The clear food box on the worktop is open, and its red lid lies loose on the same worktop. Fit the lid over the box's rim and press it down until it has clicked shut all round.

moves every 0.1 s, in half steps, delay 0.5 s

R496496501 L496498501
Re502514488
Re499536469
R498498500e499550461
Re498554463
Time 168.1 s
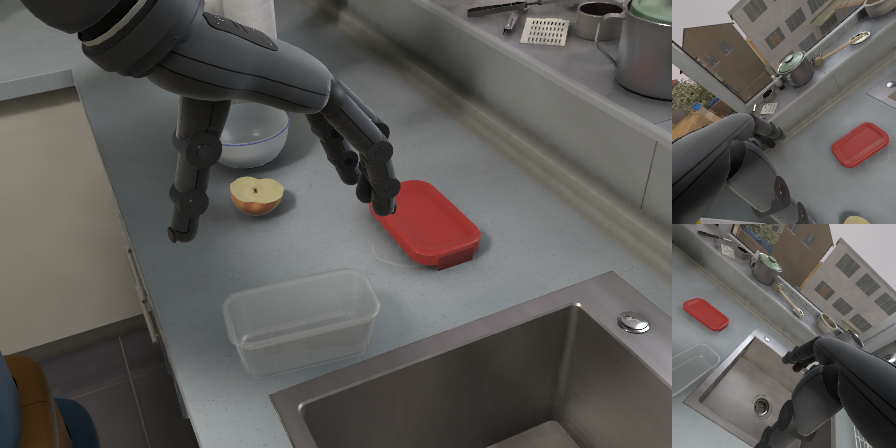C535 R486564346500600500592500540096t517487622i529606624m506607625r482607621e413472297 L480561465500600500408500460096t517513622i529394623m506393625r482393621e407535512

Re500554465 L498496502
Re500554467
Re501554472
Re502552476
Re504550478
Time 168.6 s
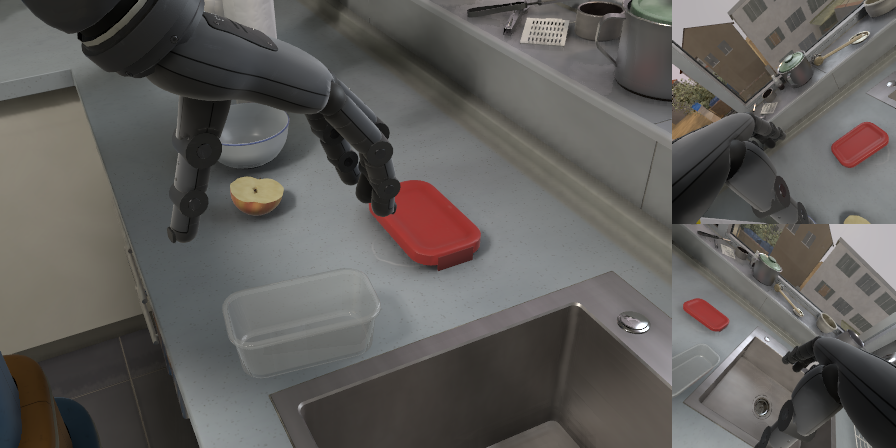C535 R486564346500600500592500540096t517487622i529606623m506607625r482607621e412478291 L480561465500600500408500460096t517513622i529394623m506393625r482393621e407535512

R500502512e515558482
R507514532e540568491
R513528553e565584501
R521538569
R523544579
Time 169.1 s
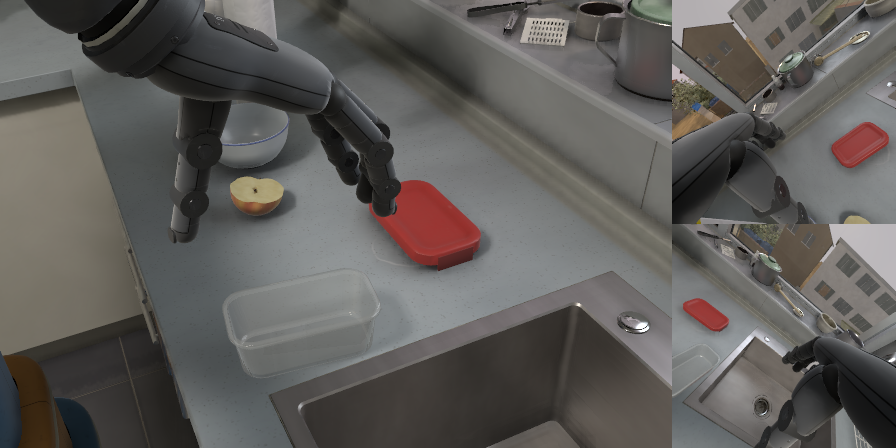C535 R486564346500600500592500540096t517487622i529606623m506607625r482607621e411492283 L480561465500600500408500460096t517513622i529394623m506393625r482393621e407535512

R524544581500500498500
R524544583
R524544583
R524544585
R524544585e547572581
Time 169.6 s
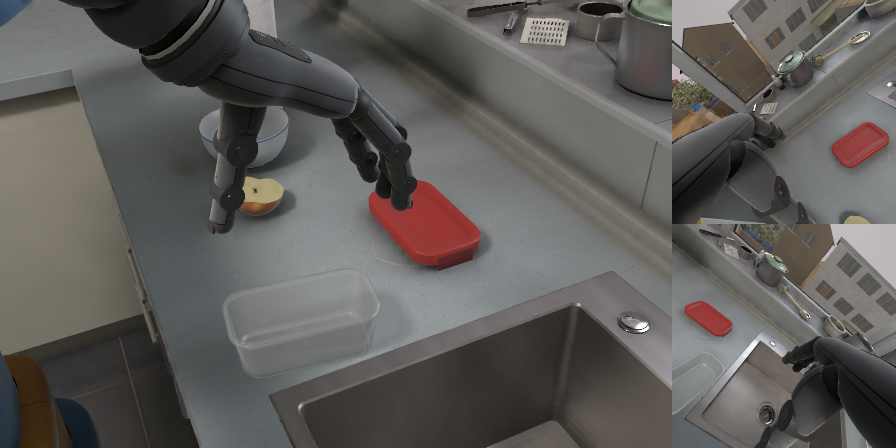C535 R491572359499600500592501540096t517487622i529606623m506607625r482607621e424514282 L480561465500600500408500460096t517513622i529394623m506393625r482393621e407535512

R524544583
R524544581
R523546581
R522546583
R524544583
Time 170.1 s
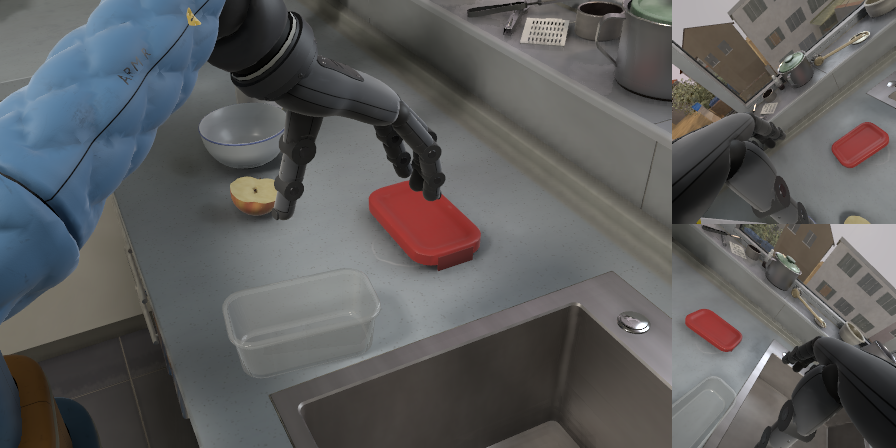C535 R498584379500600500592500540096t517487622i529606623m506607625r482607621e442551299 L480561465500600500408500460096t517513622i529394623m506393625r482393621e407535513

R524544581
R524544581501500496500
R524546581
R525548579
R525550577
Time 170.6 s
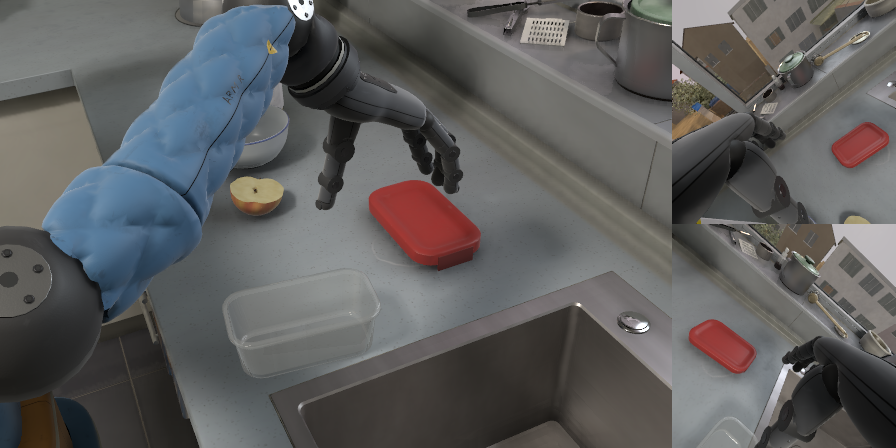C535 R506598405499600500592501540096t517487622i529606623m506607625r482607621e451565322 L480561465500600500408500460096t517513622i529394623m506393625r482393621e407534512

R526552575
R524552573
R519548564
R514538547
R509524528
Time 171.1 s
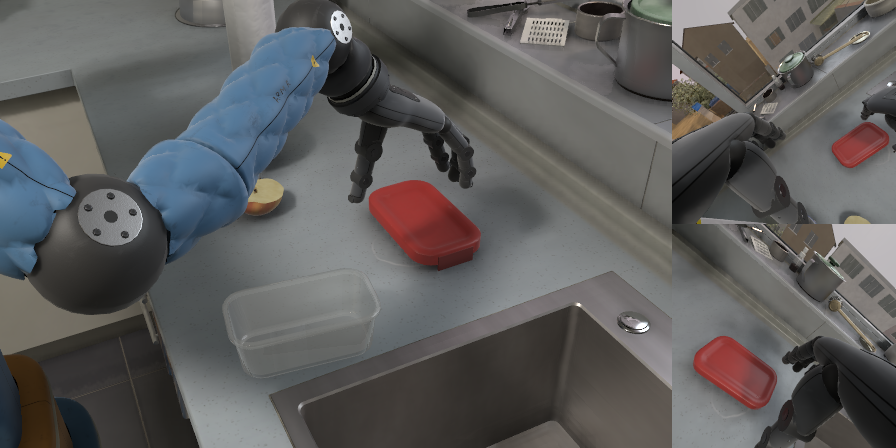C535 R514612427500600499592500540096t517487622i529606623m506607625r482607621e454571346 L480561465500600500408500460096t517513622i529394623m506393625r482393621e407534512

R505508509
hold
hold
hold
hold
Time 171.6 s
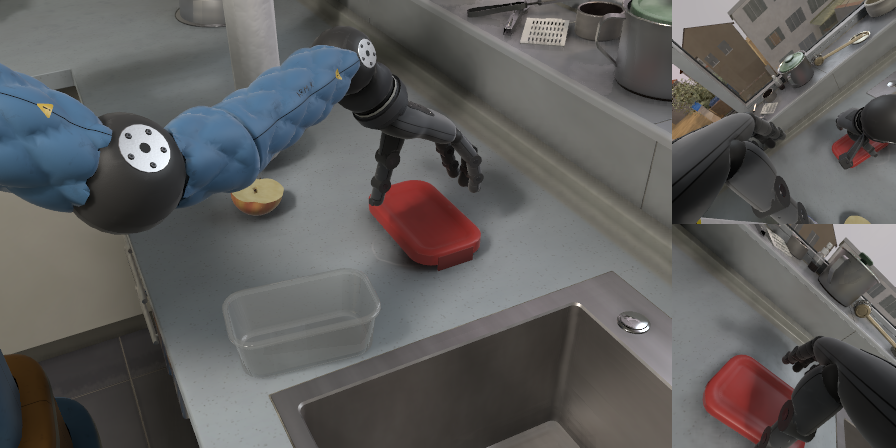C535 R519625444500600499591500540096t517487622i529606623m506607625r482607621e454571368 L480561465500600500408500460096t517513622i529394623m506393625r482393621e407534512

hold
R496496499
R496494499
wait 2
R500516498
R500536498
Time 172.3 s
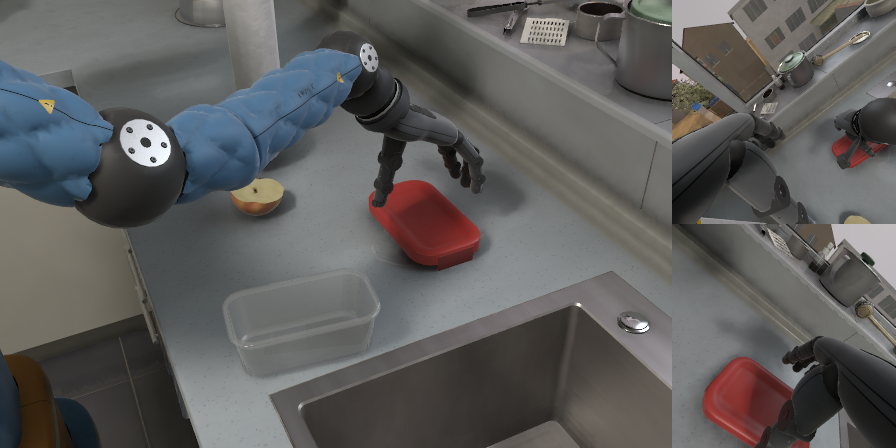C535 R520626445501600500592499540096t517487622i529606623m506607625r482607621e453571370 L480561465500600500408500460096t517513622i529394623m506393625r482393621e407534512

R498542498
R498538500502500500500
R498532500
R498526498
R496514499
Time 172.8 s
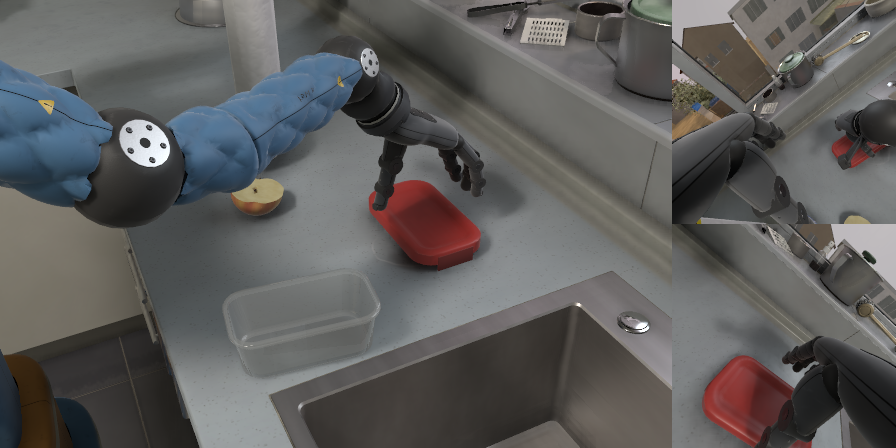C535 R521629445501600500592499540096t517487622i529606623m506607625r482607621e453571371 L480561465500600500408500460096t517513622i529394623m506393625r482393621e407534512

R496504499
R496502497
Rm500497500r500497500
Rm500495500r500495500
Rm500495500
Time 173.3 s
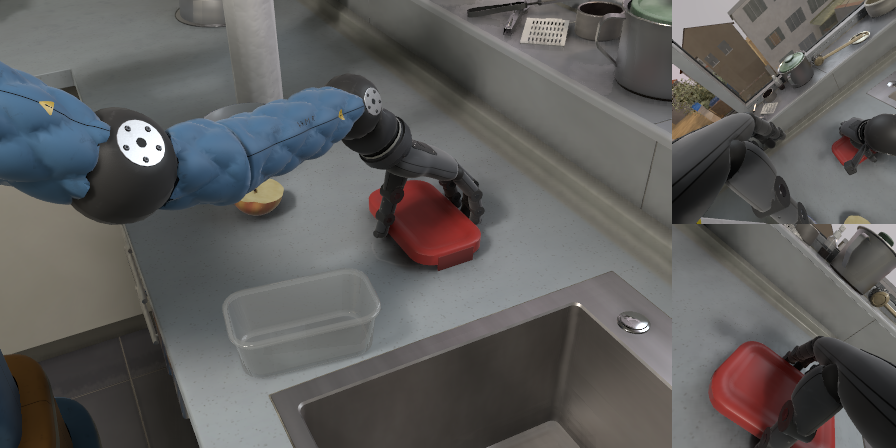C535 R521638445501600501591499540096t517486621i529607623m506607625r482607621e451573374 L480561465500600500408500460096t517513622i529394623m506393625r482393621e407534512

Rm500495500r500495500
Rm500495500r500495500
Rt500502501i500498501m500499500r500501500
Rt500513504i499493503m500498501r500499500
Rt500525506i499487504m500495501r500497501
Rt501532505i499484504m500491500r500496501
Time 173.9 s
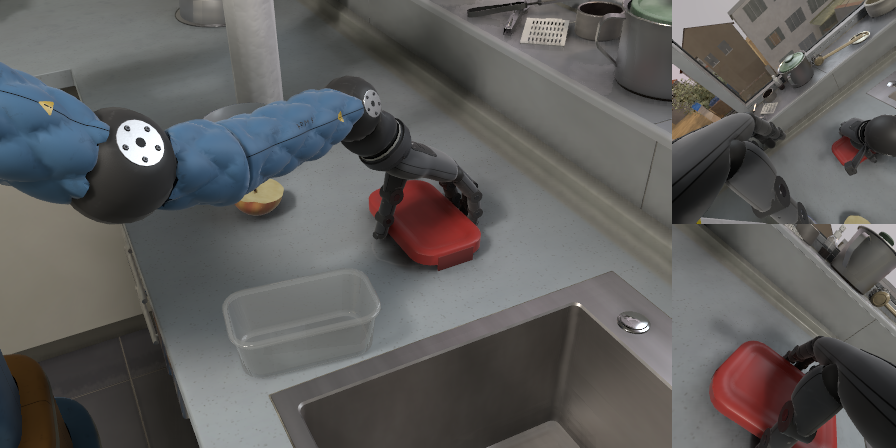C535 R521639446501600501591499540096t517486621i529608623m506602625r482602621e450573375 L480561465500600500408500460096t517513622i529394623m506393625r482393621e407534512

Rm500491500r500495501
hold
Rt501528504m500490500
hold
R496498497498498500500
R491474492498492500500e512494478
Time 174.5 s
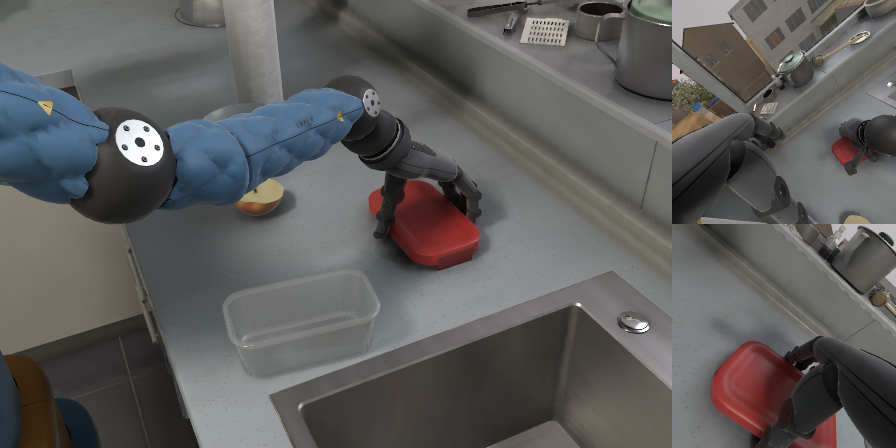C535 R521638446501600501592499540096t516488622i529605624m506601625r483601621e450573375 L480561465500600500408500460096t517513622i529394623m506393625r482393621e407534512

R486446485498482500500
R480420474500472500500
R469408466500468500500
R464424463500470502500
R463448465500472502500
R469468468500470502500
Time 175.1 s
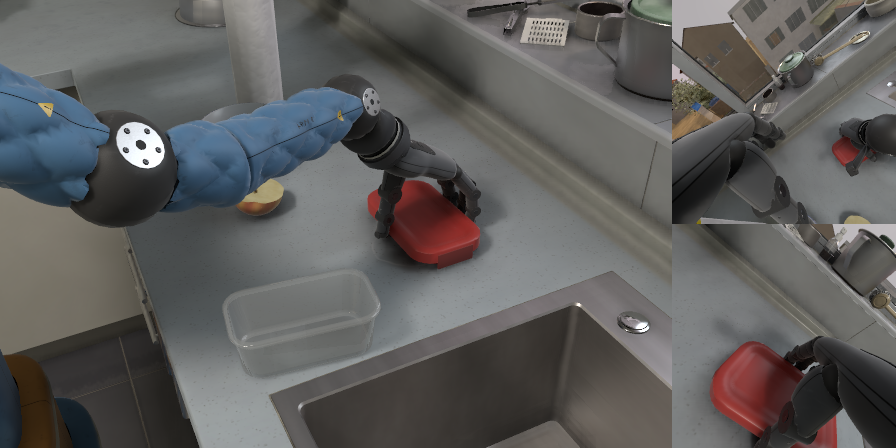C535 R520637445501600501590499543096t517490623i529604624m506601625r483601621e451573372 L480561465500600500408500460096t517513622i529394623m506393625r482393621e407535512

R473478471500466502500
R473484471500464500500
R469488470500464500500
R465490466500464502500
R462494461500464502500
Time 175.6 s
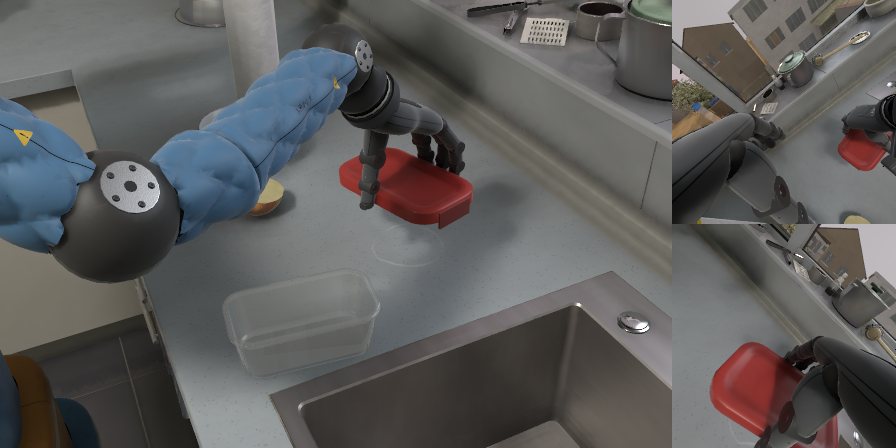C535 R513618437501600501576498566096t517490623i529604624m506601625r483601621e455571352 L480561465500600500408500460096t517513622i529394623m506393625r482393621e407534512

R460496459500464500500
R459498456498462500500
R459496456498462502500
R457498458500464502500
R457498458500464500500
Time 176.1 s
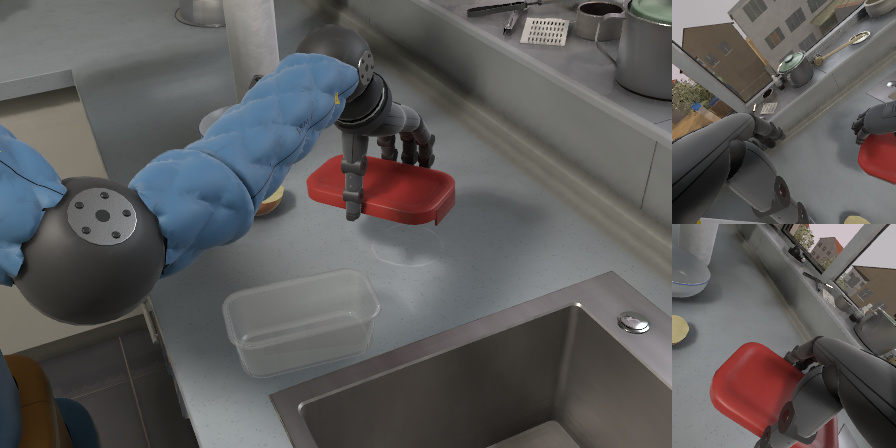C535 R505614428501600501549499587096t517490623i529604624m506601625r483601621e456568339 L480561465500600500408500460096t517513622i529394623m506393625r482393621e407535512

R459498456500464500500t501526504i500487503r500494501
R461496457500464502500
R459496458498464502500e496484475
R462496463498466500500i500488503m500490501r500494501
R469498468500472500500
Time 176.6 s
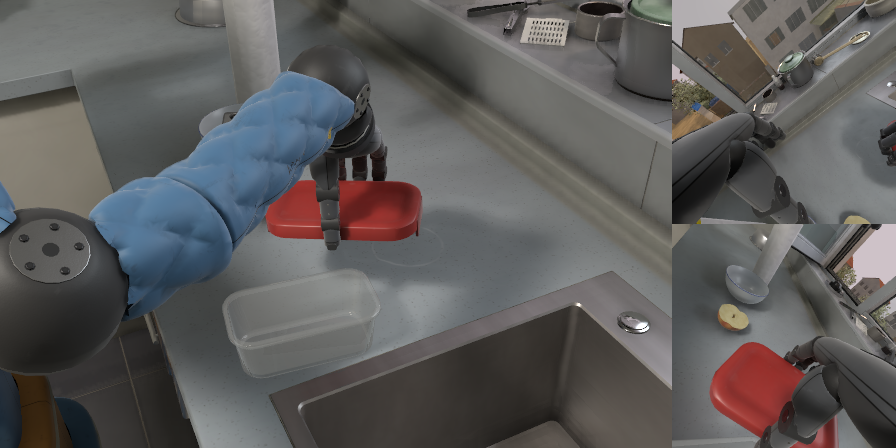C535 R494614416500600501516499599096t517490623i529604624m506601625r483601621e453565326 L480561465500600500408500460096t517513622i529394623m506393625r482393621e407535512

R481498482500484502500i500488503r500494501
R493496495
Rt500526504i500488503r500494501
Ri500488503r500494501
Ri500488503r500494501
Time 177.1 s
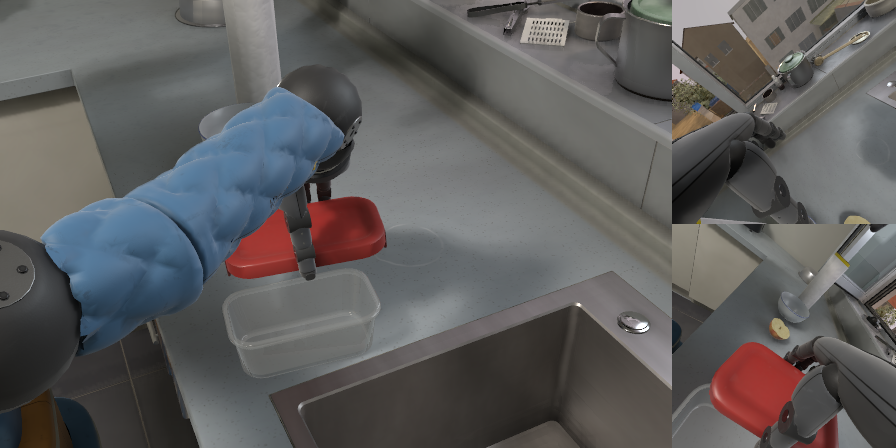C535 R483614404501600500481500598096t517490623i529603624m506601625r483601621e450561317 L480561465500600500408500460096t517513622i529394623m506393625r482393621e407534512

R496498501i500488503r500494501
R495504491496500497500i500488503r500494501
R494516475488498490500i500488503r500494501
R493524468486498487500i500488503r500494501
R493528472489500492500i500488503r500494501
R495526481494500497500i500488503r500494501
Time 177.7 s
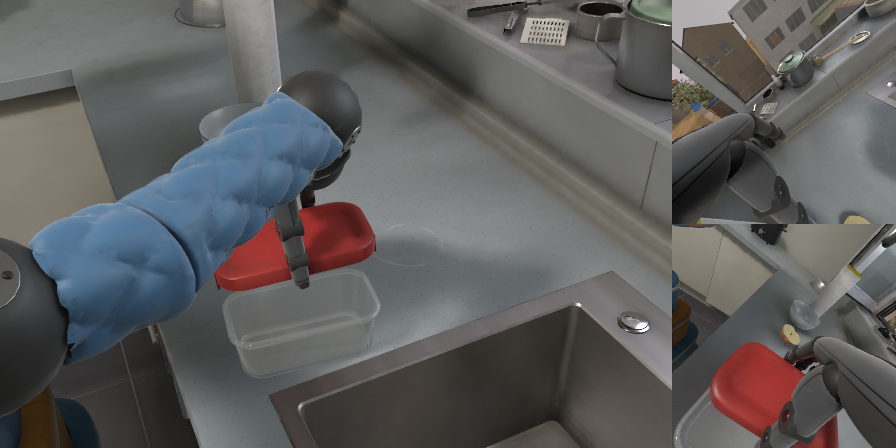C535 R481614402500600500474500597096t517490623i529604624m506601625r483601621e450561315 L480561465500600500408500460096t517513622i529394623m506393625r482393621e407534512

R500522488i500488503r500494501
R501518494i500488503r500494501
R502510498i500488503r500494501
R505504497i500488503r500494501
R507500495502500500500i500488503r500494501
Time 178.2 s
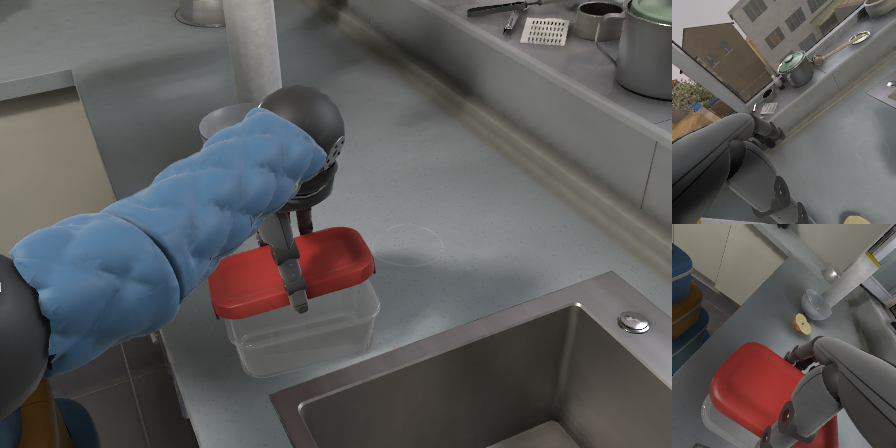C535 R480619397506600493473509596096t517490623i529604624m506601625r483601621e448560312 L480561465500600500408500460096t517513622i529394623m506393625r482393621e407534512

R507500495504500503500i500488503r500494501
R507502495505500507500i500488503r500493501
R507504497507500509500i501488503r500493501
R505506497508500510500i501488503r500493501
R503508496508500510500i501488503r500493501
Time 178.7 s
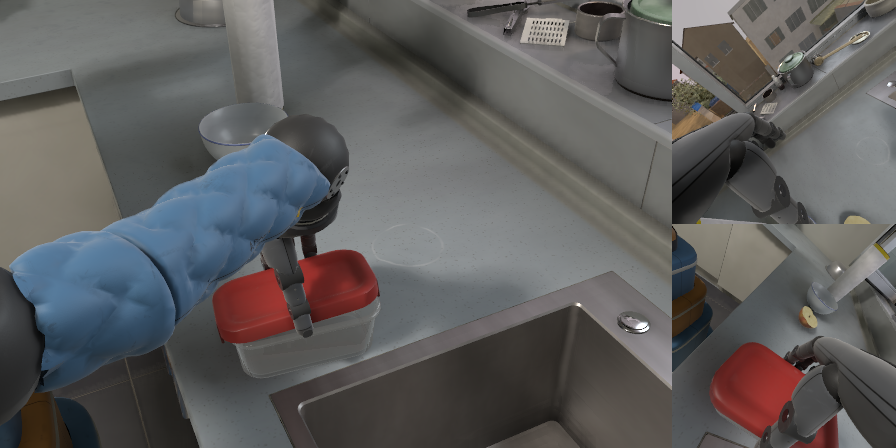C535 R481625394506599491473510596096t517490623i529604624m506601625r483601621e447562312 L480561465500600500408500460096t517513622i529394623m506393625r482393621e407534512

R500510498507500509500i501488503r500493501
R498512500505500505500i501488503r500493501
R498514500i501488503r500493501
R498520500t500526504i501488503r500493501
R498524500i501488503r500493501
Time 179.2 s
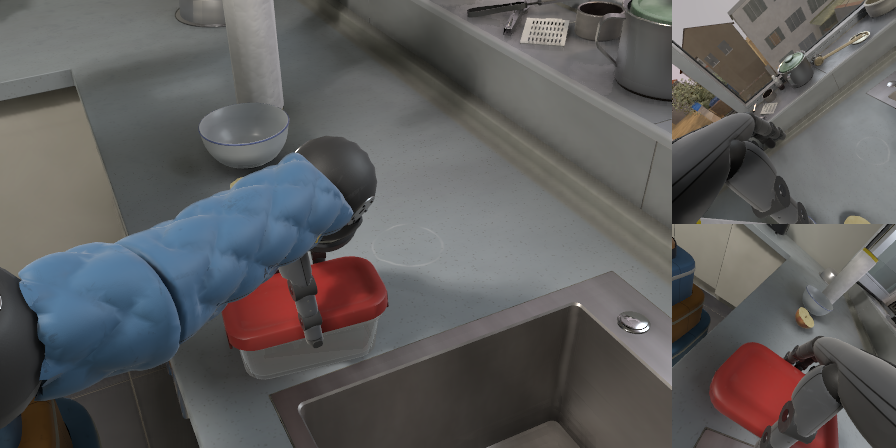C535 R483626393501600496473504596096t517490623i529604624m506601625r483601621e447563313 L480561465500600500408500460096t517513622i529394623m506393625r482393621e407534512

R496526499498500502500t501529504i499485504m500492500r500496501
hold
R496520497
R496512497
R496502497
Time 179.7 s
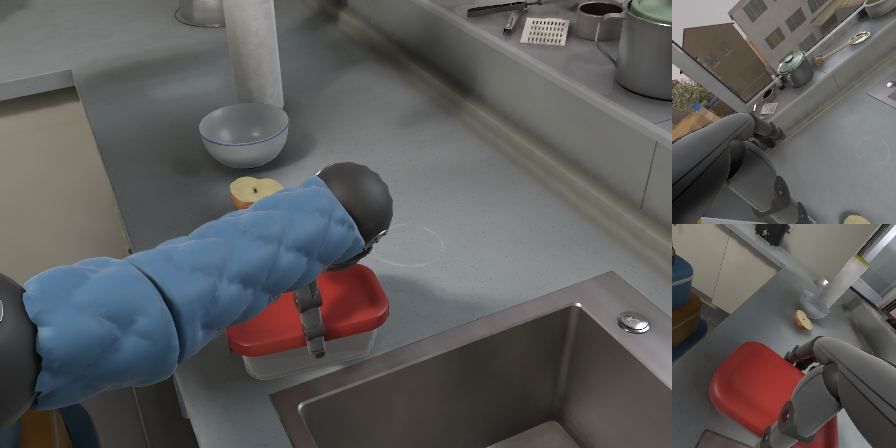C535 R484628392495600502473497596096t517489623i529604624m506601625r483601621e447565314 L480561465500600500408500460096t517513622i529394623m506393625r482393621e407534512

R496492497
R496486499
R496482499
R496484501
R498490502
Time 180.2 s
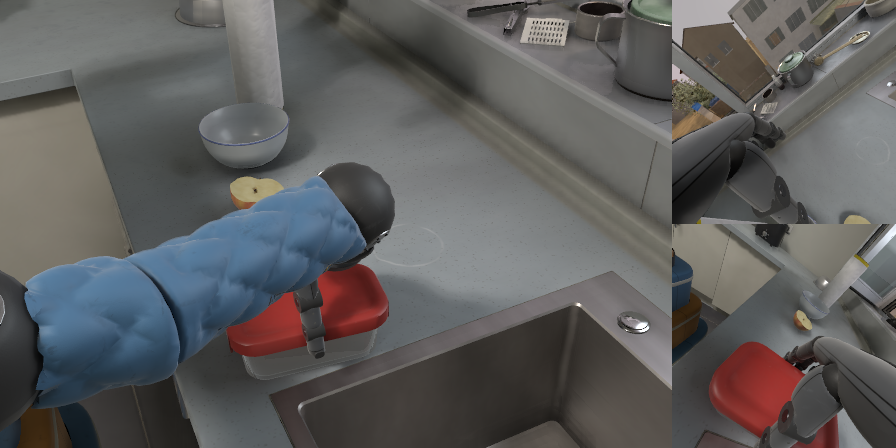C535 R484628393494600502473497596096t517489622i529605624m506600625r483601621e447565315 L480561465500600500408500460096t517513622i529394623m506393625r482393621e407535512

Ri499486503m500491500
hold
hold
hold
hold
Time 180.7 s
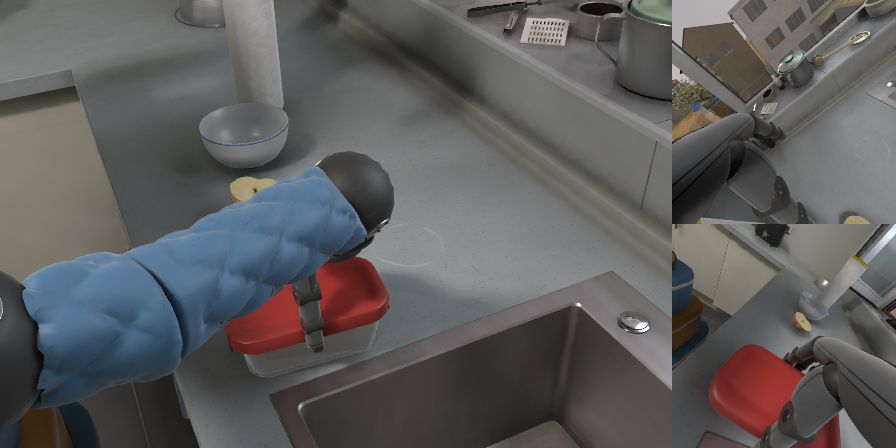C535 R484626392494600501473497596096t517490623i529604624m506601625r483601621e447564314 L480561465500600500408500460096t517513622i529394623m506393625r482393621e407534512

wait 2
R500506502500500512500
R500514502500500524500
R500510502501500516500
R498502502501500504500
hold
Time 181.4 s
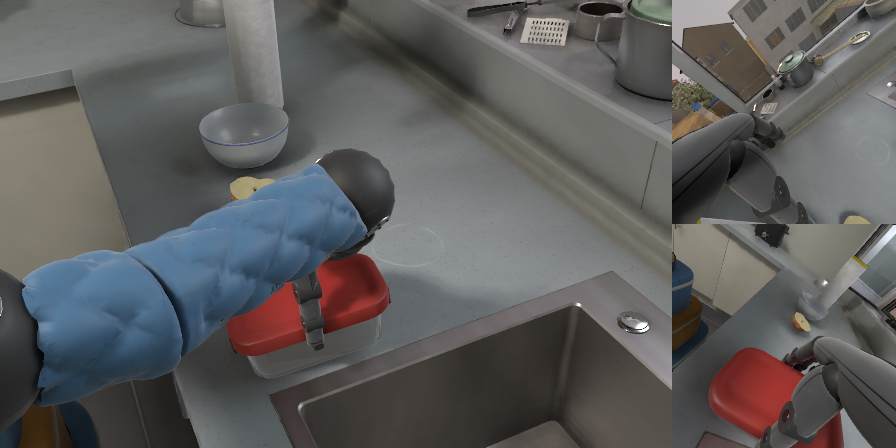C535 R484626392494600501473497596096t517490623i529603624m506600625r483601621e447564314 L480561465500600500408500460096t517513622i529394623m506393625r482393621e407534512

hold
Rt502525504i500491503m500492500
Rt502521504i500495501m500494499r500497500
Rt501504502i501509496m500503498r499503499
R496500501500500500500t500487494i502518490m500515493r499509496
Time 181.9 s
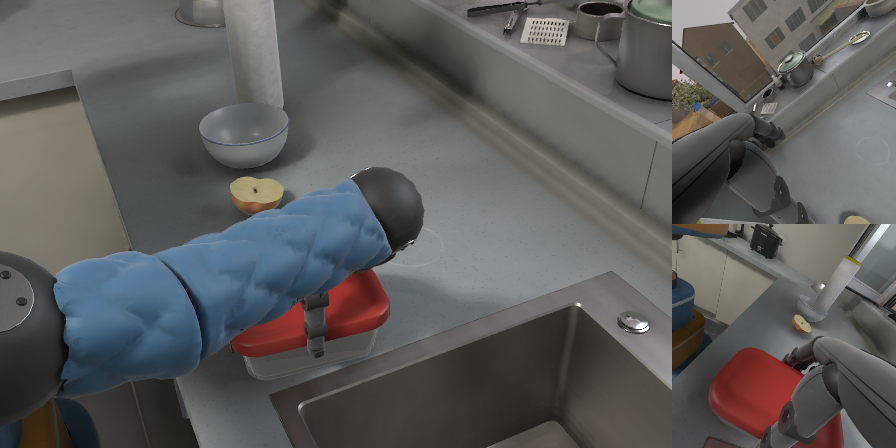C535 R484628392482598502473493596096t516489622i529603624m506600625r483601621e448566318 L480561465500600500408500460096t517513622i529394623m506393625r482393621e407534512

Rt500478488i503523484m500525487r498520490
Rt500478486i502520485r498522487
Rt500485489
Ri501505495m500508494r499508494
R498496500r499506495
R498492500
R498476502r500503498
R498456502e510480492
